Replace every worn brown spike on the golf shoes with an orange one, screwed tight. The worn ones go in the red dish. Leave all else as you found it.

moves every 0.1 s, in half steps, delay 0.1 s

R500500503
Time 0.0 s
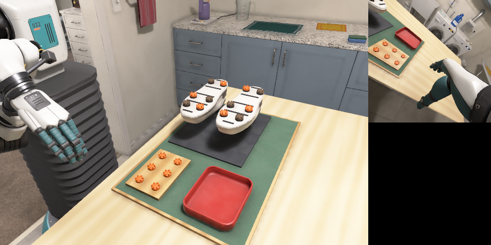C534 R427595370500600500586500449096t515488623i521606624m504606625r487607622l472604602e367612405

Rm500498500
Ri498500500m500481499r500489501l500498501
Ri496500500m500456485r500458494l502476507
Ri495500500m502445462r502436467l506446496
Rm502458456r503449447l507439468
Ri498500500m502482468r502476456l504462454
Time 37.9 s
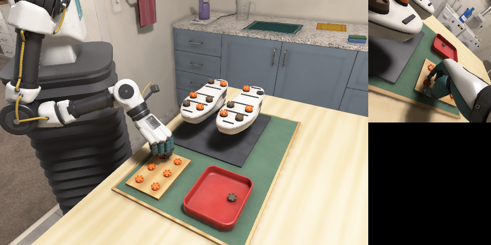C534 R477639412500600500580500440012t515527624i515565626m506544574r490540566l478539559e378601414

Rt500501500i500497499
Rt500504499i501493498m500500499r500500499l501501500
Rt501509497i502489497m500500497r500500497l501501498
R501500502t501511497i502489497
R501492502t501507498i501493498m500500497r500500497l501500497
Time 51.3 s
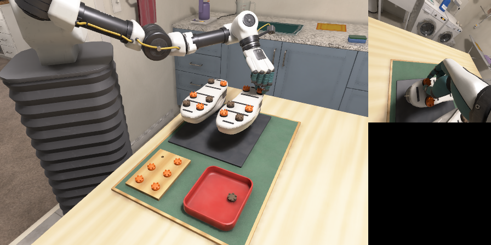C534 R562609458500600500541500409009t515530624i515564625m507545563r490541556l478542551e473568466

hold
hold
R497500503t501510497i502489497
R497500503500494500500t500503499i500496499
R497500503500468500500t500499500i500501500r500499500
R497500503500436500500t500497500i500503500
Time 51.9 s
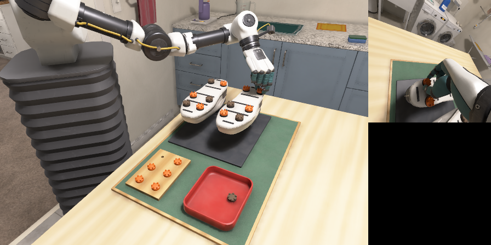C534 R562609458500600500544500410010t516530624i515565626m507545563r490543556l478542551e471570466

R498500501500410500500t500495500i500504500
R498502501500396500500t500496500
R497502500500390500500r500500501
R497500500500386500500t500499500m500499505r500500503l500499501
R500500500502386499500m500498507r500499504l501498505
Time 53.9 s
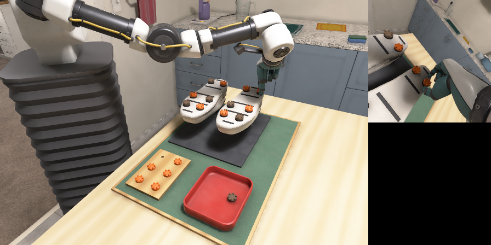C534 R562609458500600500518500598016t515525624i515570626m506543574r490540566l479539560e483560439

Rt500504500i500493499
R497500503498502501500t500499500i500493500
R497500503498514501500t500502499i500496499
R498500501500536500500t501508498i501491497m500500498r500500499l500500499
R497502500499556498500t502515496i502488495m500500497r500500497l501500497
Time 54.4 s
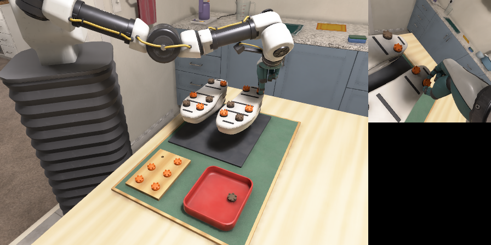C534 R562609458499600500524500597011t514527624i515563626m506543574r490540566l479539560e480565439

R497502500499578498500t502516496i502487495
R496500501500598500500t501514497i502486496m500500497r500500497l501501497
R497500503500610500500t501513497m500500497r500500497l501500497
R497500503500614500500m500500497
R497502503500614500500m500500497r500500497l500500498
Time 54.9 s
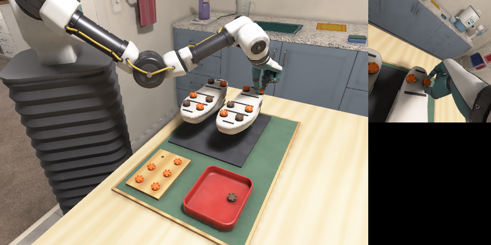C534 R562609458499600500585501553009t514530624i515564626m506543570r490540561l480539555e466584445

R497502503500614500500
R497502503497614500500i503485495m500500497r500501497l500500498
R497502503497614500500
R498502504498614501500m500500497l500501498
R498502504498612501500r499501498
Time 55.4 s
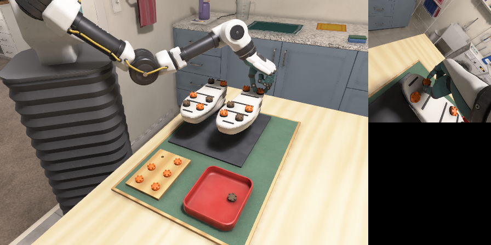C534 R562609458500600501591500458009t515530624i516564626m506544566r491541558l479539552e464582461

R498500504498604501500
R497500503498590501500t502512496i501485495m500501498r499501499l500501499
R497500503498556501500
R497500503498524501500
Rt502513497m500501500r500502499l500501500
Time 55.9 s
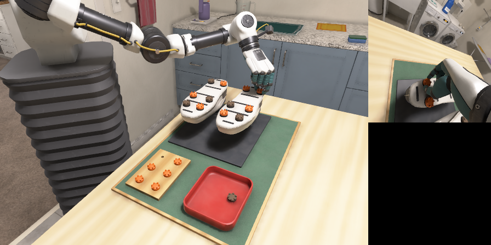C534 R562609458500600500542500409009t515529624i515563625m506545563r490542556l478541551e473568466

hold
hold
Rt501507498i501492498r500499500
R497500503500494500500t500501500i500499500
R497500503500468500500t500498500i500502500
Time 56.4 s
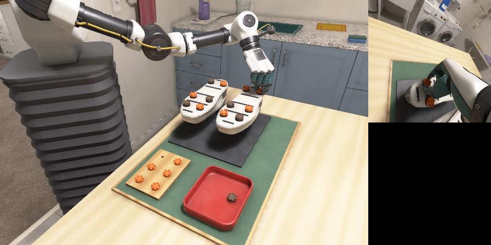C534 R562609458500600500542500409010t515529624i515564626m506545563r490542556l478542551e473568466

R498500501500436500500t500496500i500503500
R497502500500410500500
R497502500500396500500
R497500500500390500500i500502500m500499500r500500501l500499500
R500500500500388497500m500499505r500500503l500498503
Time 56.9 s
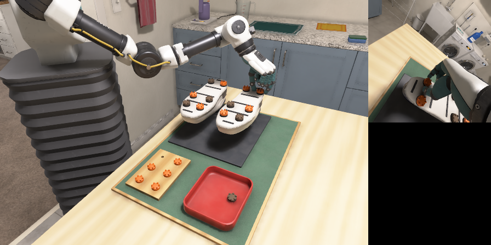C534 R562609458499600500593501462016t515526624i515568626m506545563r490542556l478542551e463583459

R498500501502386499500m500499506r500499504l500499504
R498500501500386500500m500500507r500498507l501498506
R498500501500388500500t500499500r500499505l501499503
R498500501500386500500m500501503r500500504
R497502500501384502500m500500502r500500502l500500502
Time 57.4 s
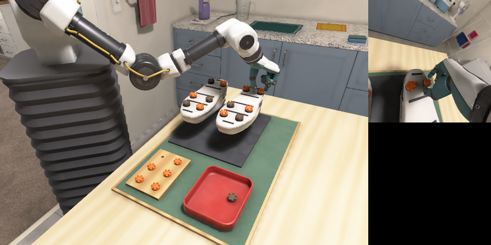C534 R562609458500600499583501556017t515525624i515569626m507544571r490541563l478539557e468583443

R498500501501390502500m500500502r500500502
R498498501503410500500r500500502
R498498501503432500500m500500502l501500502
R497500500500446500500
R497500500500466500500
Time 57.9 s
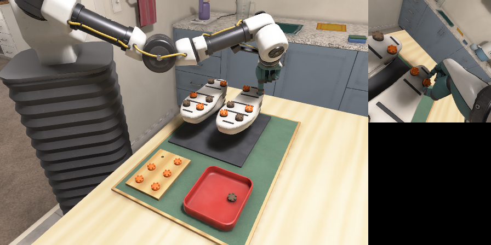C534 R562609458500600500524500597017t515525624i515569626m507544573r490541566l479539559e481563439

Rm500499501
hold
hold
Rt500504500i500493499
hold
R498500501500502500500i500494500
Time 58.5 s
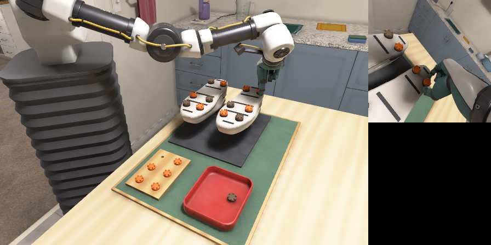C534 R562609458500600500518500598013t515526624i515566625m507543574r490541566l479539560e483560439

R498500501500506500500t500501500i500501500
R497500500498524501500t501506498i501493498m500500499r500500499l500500499
R496500501498544501500t501515496i502485495m500500497r500500497l500500497
R497502503499562498500t502520494i504479493
R497502503499586498500m500500497r500500497l501500497
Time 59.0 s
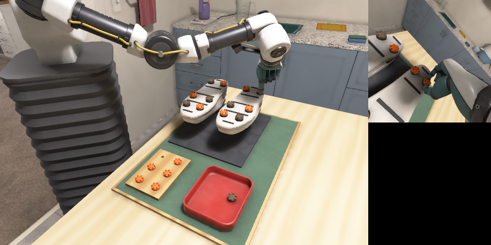C534 R562609458499600500538501593009t514529624i515563625m507543572r490541564l479539558e477571438

R497502503500604500500t503515496i502484495m500500497r500500497l501501497
R495502504500614500500i501485495m500500497
R497502503500618500500t505517495i501483494m500500497r500500497l500500498
R497502503500618500500t505519494i503481493m500500497r500500497l500500498
R497502503500616500500i503480493m500500497l500500498
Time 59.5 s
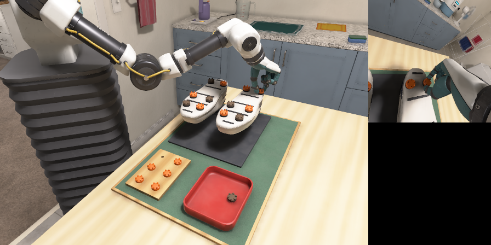C534 R562609458499600501597500526008t514530624i515563625m507543568r490540560l479540554e464586450

R497502503497612500500m500500497r500501497l500501498
R498500504497610500500m500500497
R498500504498596501500
R498500504498582501500
R498500504498570501500t506519494m500501499r499501499l500501499
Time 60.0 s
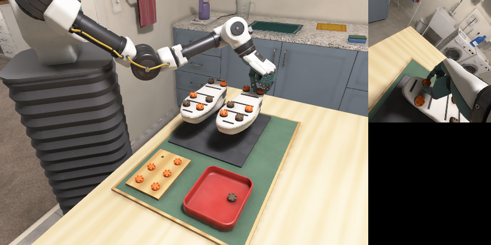C534 R562609458500600501579500439008t513530624i516563625m507543564r490541557l479541552e466579463

R497500503498562501500
R497500503498554501500
R497500503498544501500t510519494m500501500r500501499
R497500503500526500500
R497500503500512500500
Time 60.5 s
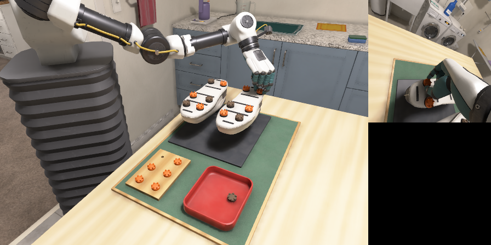C534 R563609458500600500543500410008t511530623i516562625m507545563r490542556l478542551e473568466

hold
Rt512520494i502481493
Rt512519494i502482493
Rt506509498i501491497
Rt500499500i501500500
Rt500498500i500502500
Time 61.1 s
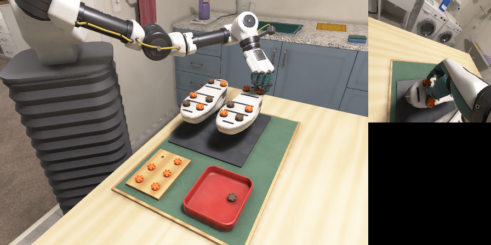C534 R563609458500600500541500409009t510530623i517563625m507545563r490543556l478542551e473567466

Rt501495500i500504500
R496498501t502495500i499505500m500499503r500499502l500499502
R497492500t503496501i498505500m500500506r500499503l500499503
R498482501500498500500t503498501m499500506r500498507l501497504
R498472501t503499501i499501500m499500506r500500505l501499505
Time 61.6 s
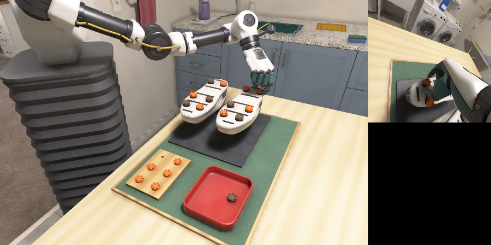C534 R562608458500600500541500409018t513524624i515570625m507545568r490541559l478540554e473567466

R498464501t502500500m500500502r500499503
R498458501m500500502r500500502l500500503
R498462501m500500502r500500502
R497472500r500500502l500500502
R497484500m500500502r500500502
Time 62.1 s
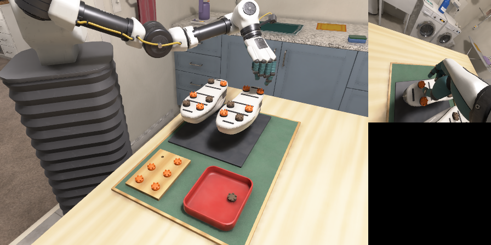C534 R562599458500600500542500409018t514524624i515570625m506544572r490541564l478539558e474565466

Rm500500502
Rr500500501
hold
hold
B499499500
B493496502
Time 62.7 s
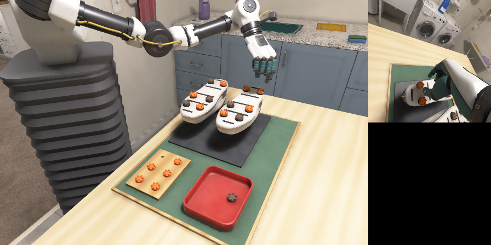C534 R562598458500600500542500409018t514524624i515570625m506544574r490541565l478540559e474565466

B483490506
B473483510
B465478513
B461476514
B462476514
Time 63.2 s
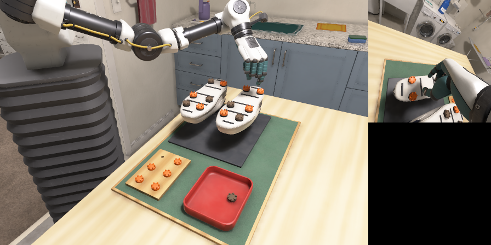C534 R551597452500600500545500411018t514524624i515570625m506544574r490541565l478540559e462565458

B466478513
B473483510
B483490506
hold
hold
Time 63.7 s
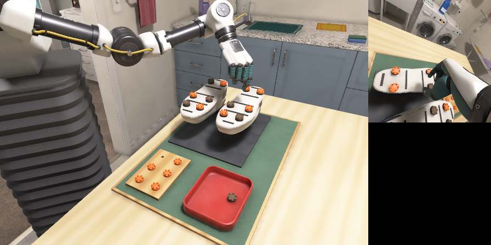C534 R541597446500600500548500412018t514524624i515570625m506544574r490541565l478540559e453565450

hold
hold
hold
hold
hold
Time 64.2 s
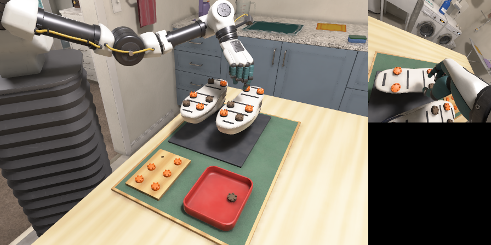C534 R542598447500600500548500412018t514524624i515570625m506544574r490541565l478540559e453565450

hold
R496502498
R493502495500502500500
R489502491500510500500
R487504488500522500500
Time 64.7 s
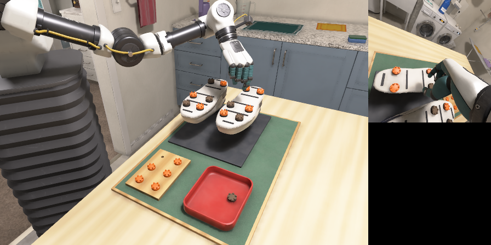C534 R541598446500600500545500411018t514524624i515570625m506544574r490541565l478540559e453566450

R483506483500532500500
R479506479500538500500
R476506476500538500500
R475508474500540500500
R476510479500540500500
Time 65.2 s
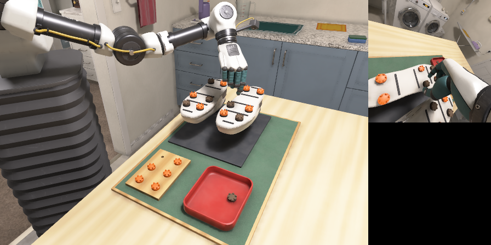C534 R536599440500600500516500401018t514524624i515570625m506544574r490541565l478540559e455564448

R480512483500540500500
R487514488500534500500
R492514494498528501500
R496510498500516500500
R498506501500508500500
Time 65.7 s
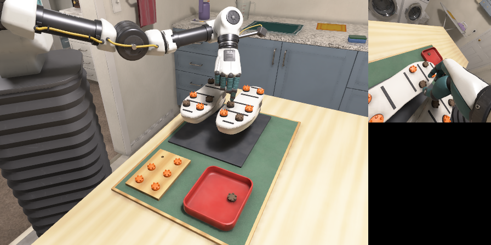C534 R534602438500600500489500401018t514524624i515570625m506544574r490541565l478540559e458559447

hold
hold
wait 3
R497508503
R496516501
R494528502
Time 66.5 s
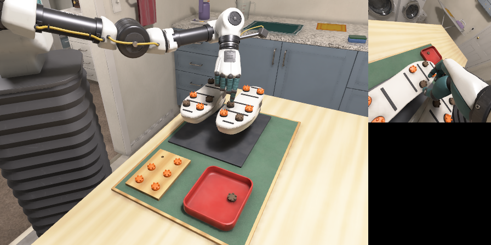C534 R534604438500600500488500401018t514524624i515570625m506544574r490541565l478540559e458558447

R496532501
R497528503
R498516501
R498506501
hold
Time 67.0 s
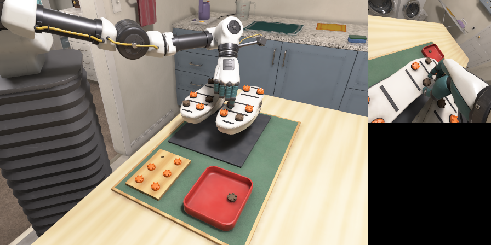C534 R533609438500600500488500401018t514524624i515570625m506544574r490541565l478540559e458559447

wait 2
Rt501505500i500495500
hold
Ri500495500
Rt500504500i500494500
Rt500504500i500499500
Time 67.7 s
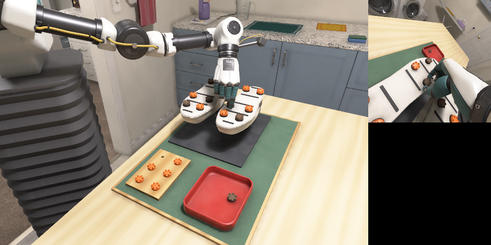C534 R533609438500600500488500401011t515529624i515565626m506544574r490541565l478540559e458559447

Rt500499500i500497499
Rt501508498i502490497m500499499r500500499l501500499
Rt501516495i503481494m500500497r500500497l501500498
R498500501500496500500t502522492i504476491l501500497
R498500501499482498500m500500497r500500497
R498500501499466498500m500500497r500500497l500500498
R498500501500454500500t501521493m500500497l500500498
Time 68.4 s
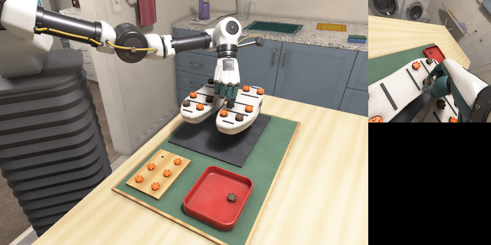C534 R533609438500600500499500400008t517531624i515564625m507544570r490541562l479540556e455565447

R498500501500446500500m500500497r500500497l500500498
R498500501500444500500t498521493m500500497l501501498
R498500501500442497500m500500497r500501497l500501498
R501500502500442497500
R501500502499444498500t495520492i504477491m500500497l500501498
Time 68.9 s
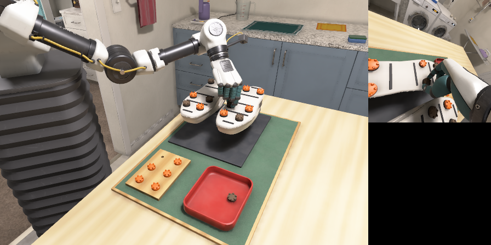C534 R533609437500600500546500411008t520531624i515564625m507544566r490541558l479541553e445580445

R501500502500464500500r499501498
R500500500500484500500
Rt499514496i503483495m500501498l500501499
Rt501512497i502487496m500501499r500501499
hold
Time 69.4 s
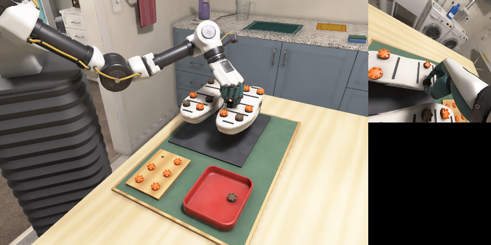C534 R534609438500600500560500420010t514530624i515563625m507545562r490542556l478542551e442583444

R497500503500484500500
R497500503500456500500t502512497i502488497
R498500501500428500500
R498500501500410500500t502511497i502489497
R498500501500400500500t501511497
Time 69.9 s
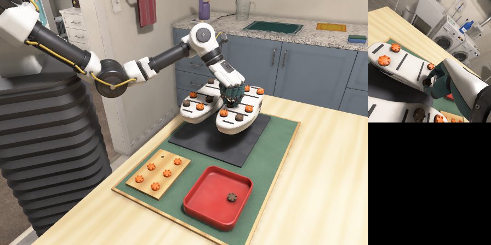C534 R534609438500600500588500452010t514529624i515563626m507545562r490543556l478542551e438589439

R498500501500396500500
R498502501500396500500t501513496i501488496
R498500501502396499500t502514496i502487496
R497500500502396499500t502516496i502486496
R497500500500396500500t502515496
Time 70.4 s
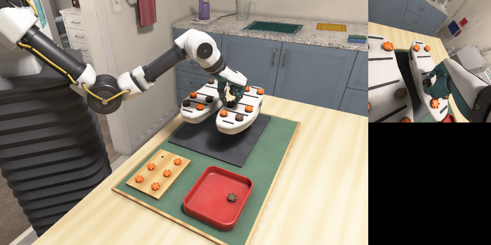C534 R533609438500600500592500540010t515529624i515563625m507545562r490543556l478542551e439591421

R498500501501396502500
R500500500501396502500
R500500500501398502500
R498500501500402500500
R498500501500408500500
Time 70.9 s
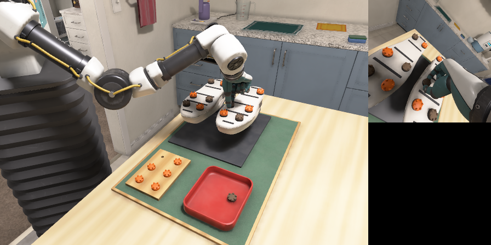C534 R533609438500600500527500596010t516529624i515563626m507545562r490543556l478542551e453578413

R500500500500422500500
R500500500500436503500
R498500501498456501500
hold
hold
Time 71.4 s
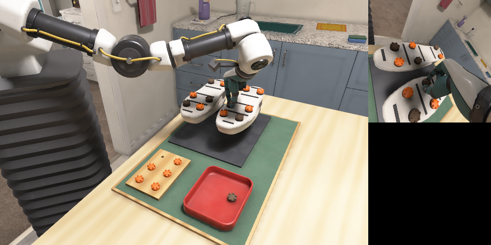C534 R534609438500600501479500598010t517530624i515563626m507545562r490543556l478542551e464560418

R498500501498500501500
Rt498514496
hold
Rt499509497i502490497
Rt500502500i500498500
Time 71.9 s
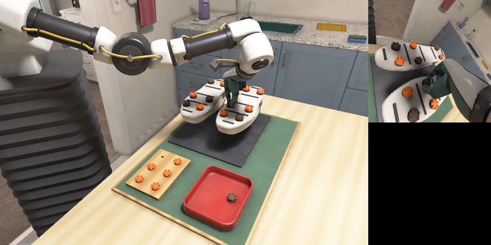C534 R534609438500600501479499598010t516530624i515563626m507545562r490543556l478542551e464560418

R498502501498508501500t501498500i500502500
R497502500498528501500t500497500i499504500
R496502501498548501500t500496500i500504500
R496502501500564500500
R496500501500582500500t499499500i500502500m500499505r500499502l500500502
